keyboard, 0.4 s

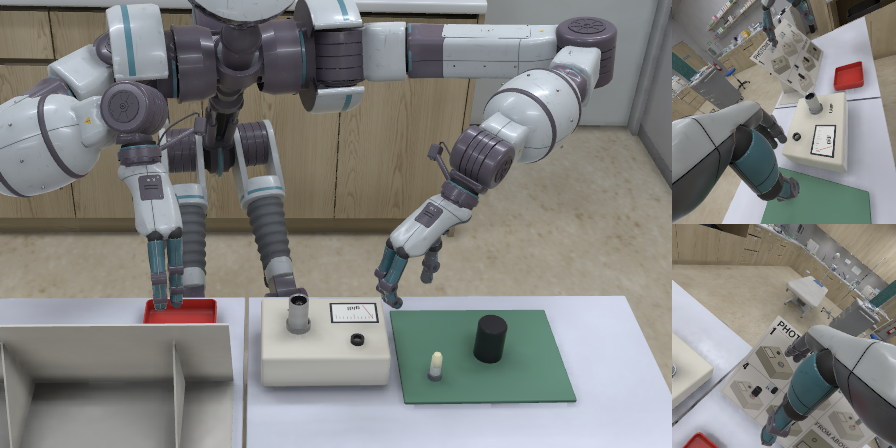R -223 949 1198, 0 100 0, 25 0 -97, 119, tips 21 -14 152, 30 130 154, 6 130 155. L 172 1037 1291, -1 100 0, 75 1 66, 67, tips 22 -14 153, 30 -101 155, 5 -101 154. Camera 1935, 3 58 82, 100 -5 0

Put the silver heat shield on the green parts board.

L> a92 r10 s5 e14
